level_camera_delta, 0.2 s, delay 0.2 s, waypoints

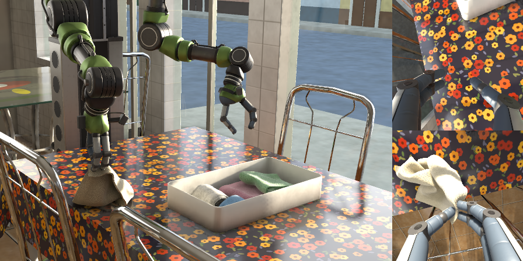R -246 475 1398, 1 100 -3, 50 -3 -86, 1, tips 0 -12 144, 12 6 145, -12 5 146. L 165 499 1894, 31 90 -32, -93 23 -28, 46, tips 0 32 145, 12 -31 147, -12 -31 147. Base. Camera 1391, 0 26 97, 100 -2 0

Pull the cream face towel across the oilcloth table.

R500500501499501499499t500524487i500483491m500481490 L500500500500500500499i500500500m500500499 B500500500
